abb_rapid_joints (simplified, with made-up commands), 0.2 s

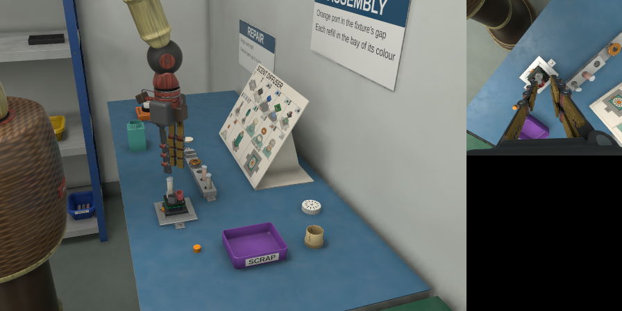R joints -9 15 42 105 0 17 42, 463 71 140, 1 0 -100, 54 84 0, 29. Torso joints 366. Base. Camera 505 -951 670, 10 89 -45, 99 -11 1
MoveAbsJ [-9.3,15.1,41.8,105.3,0.0,17.2,42.1], v10, fine, tool0;
g_MoveTo 28.7;
Set_torso [365.5];
Set_base [0.0,0.0,0.0];

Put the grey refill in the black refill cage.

MoveAbsJ [-11.1,18.5,39.8,100.4,-0.3,20.8,49.7], v200, fine, tool0;
Set_base [0.2,0.0,0.0];
